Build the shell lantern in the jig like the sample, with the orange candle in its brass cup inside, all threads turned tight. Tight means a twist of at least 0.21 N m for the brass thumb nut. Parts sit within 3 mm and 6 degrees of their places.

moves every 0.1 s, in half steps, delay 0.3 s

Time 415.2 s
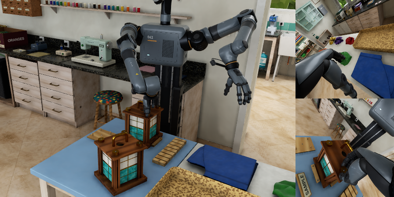C522 R505656592500600499497501600018t516529623i525564624m506563623r487541563e474574638 L607621569499600502457498590096t517513622i529394623m506393625r482393621e640538662

R501500502500602500500t503518495i499492498m500494498
R501500502497608499500t503514496i500494498m500496498r500501497
R501500502497608499500t503511498i500495499m500497499e401462523 Le498500501
R503500501500608500500t503509498i500496499m500498499
R502500499500610500500t503510498r500501499
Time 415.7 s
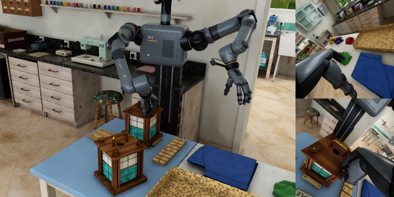C522 R505656592498600499556502583019t517528623i525564624m506563624r487541559e462572639 L607621569499600502457498590096t517513622i529394623m506393625r482393621e640538662

R500500500497610499500t503511497i500495499m500497499
R501500502497608499500t502513497
R501500502499604498500t502514496i499493498m500495498
R500500500499596498500t502515496
R503500501500590500500t502514496
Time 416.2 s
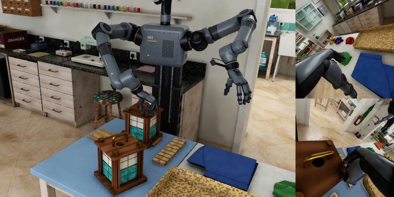C522 R505655592497600501600503495020t518528623i525565625m506564624r486542557e439562647 L607621569499600502457498590096t517513622i529394623m506393625r482393621e640538662

R504500500500594500500t503514496
R504500500498604501500
R503498501499608503500t503515496i499492498e628422486
R502498499499606503500t503516495m500494498e642440493
R500498500497600503500
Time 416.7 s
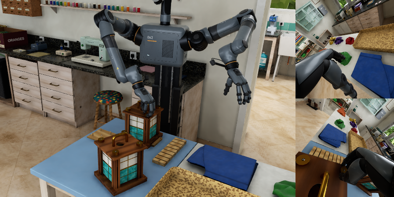C522 R506655592500600504557503418020t517528623i525565624m506564623r486542556e442544650 L607621569500600502457498590096t517513622i529394623m506393625r482393621e640538662

R499498498497594503500t504516495e621478504
R498498496497596503500e563510493
R499500498497602503500t503514496m500495498e498544477
R498500501501578502500t501507498i500497499m500498499e475550474
R498500501503534501500t499500500i500501500m500501500
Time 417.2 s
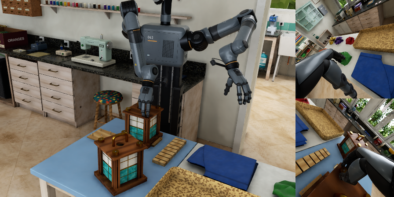C522 R506656592501600503467503406020t517528623i525565624m506563624r486542556e475530648 L608621569499600501457498590096t517513622i529394623m506393625r482393621e640538662

R499500503501478502500t499499500i500501500e476504500
R500500504501426502500t500499500i500502500m500502500e414510504
R499500503502398499500t500498500i500502500m500503500e386516510
R498500501501388497500i500502500e381522519
R500500500500386496500i500502500m500502500
